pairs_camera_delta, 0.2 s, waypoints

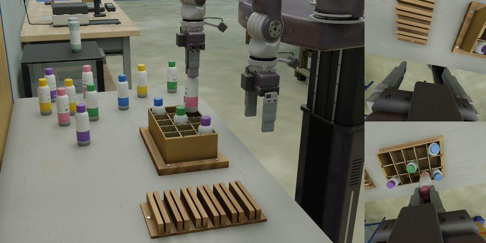R 29 -150 1440, -1 93 37, -25 -36 90, 26. L 185 -7 1169, 0 93 37, -26 -36 90, 94. Base. Camera 625, 0 -93 -37

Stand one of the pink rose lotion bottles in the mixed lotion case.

R: position x=+1 y=+12 z=+9 rotation rx=-0.2 ry=+0.2 rz=-0.5 grip=-26 | L: position x=+0 y=+0 z=+0 rotation rx=-0.1 ry=+0.0 rz=+0.0 | base forward=+0 left=+0 turn_left=+0.0
